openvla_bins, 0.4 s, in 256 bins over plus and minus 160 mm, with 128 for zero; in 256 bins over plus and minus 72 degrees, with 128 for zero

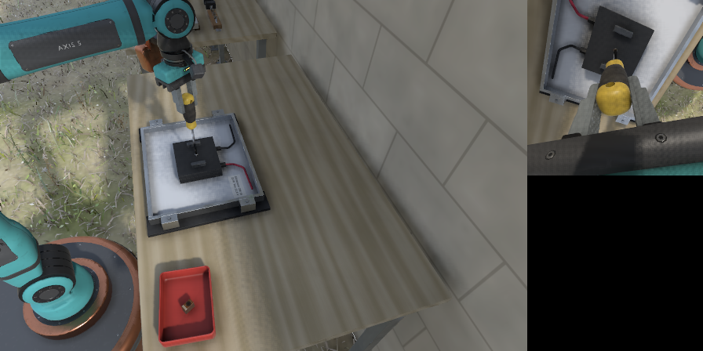R -191 -178 844, -1 66 75, -63 58 -52, 31. Camera 734, 3 -66 -75

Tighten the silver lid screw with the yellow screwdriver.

130 128 128 126 183 191 50
